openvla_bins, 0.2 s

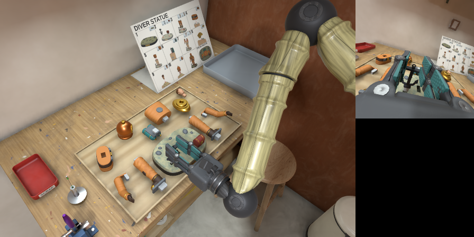R -6 89 734, -72 -52 46, 70 -51 50, 33. Base. Camera 725, 3 -69 -73

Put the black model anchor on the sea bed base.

128 130 130 127 127 129 1 128 128 128
